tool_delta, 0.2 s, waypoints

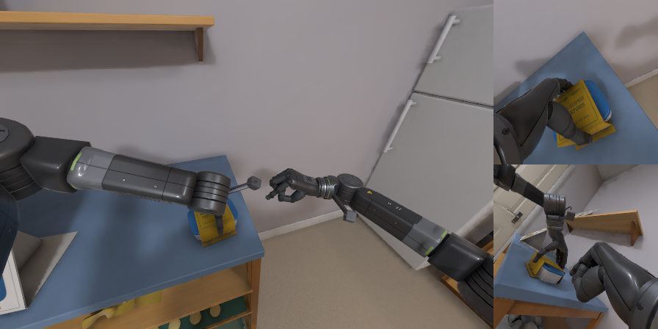R 65 373 374, -83 56 4, -56 -83 3, 0, tips 21 44 80, 18 48 125, 6 44 74, -10 40 67, -22 39 60. L -101 420 347, -1 100 4, 40 4 -92, 96, tips 16 11 122, 20 -110 121, 4 -109 123, -12 -109 120, -28 -104 103. Base. Head 5 28. Camera 1324, -1 57 82, 100 1 0

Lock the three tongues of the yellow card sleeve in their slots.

R500500500t500500500i500500500m500500499r500500500l500500500 L500500501500500500495t498484503i499513504m500509502r500507502l500501501 B500500500
